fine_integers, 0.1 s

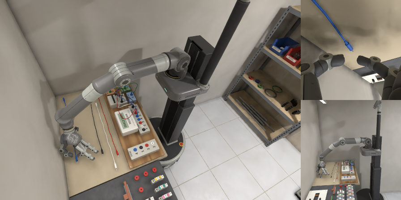R 789 177 904, 8 48 -87, -89 43 16, 25, tips 0 -25 158, 30 124 158, 0 23 160, -30 123 159. Base. Camera 631 671 1952, -34 -55 -76, -90 41 11
78932,17678,90423,-14177,23667,5474,2487,0,-2517,15779,3034,12376,15791,0,2300,16031,-3034,12272,15883,0,0,0

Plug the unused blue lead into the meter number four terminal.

78924,17689,88907,-14616,23461,5565,2504,0,-2538,15805,3034,12438,15680,0,2353,16013,-3034,12511,15706,-14,0,3
